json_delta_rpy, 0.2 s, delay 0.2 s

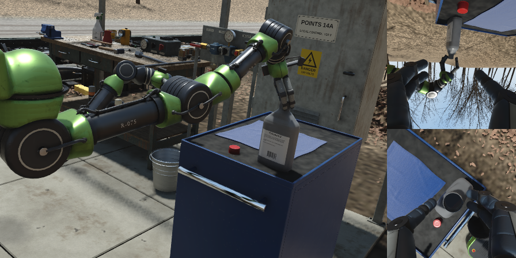R 868 -350 1132, 27 -27 -92, -74 -68 -1, 52, tips 0 -35 146, 12 34 147, -12 34 147. L 775 -30 1103, 26 -95 -17, 97 26 0, 81, tips 0 50 146, 12 -49 147, -12 -49 147. Camera -268 -878 1428, 75 58 -32, 64 -76 10

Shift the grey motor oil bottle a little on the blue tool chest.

{"right": {"grip": 0.17, "thumb": {"thumb_x": 0.0, "thumb_y": 1.8, "thumb_z": 0.1}, "index": {"index_x": 0.0, "index_y": -2.0, "index_z": 0.1}, "middle": {"middle_x": 0.0, "middle_y": -2.0, "middle_z": 0.1}}, "left": {"grip": 0.65}}
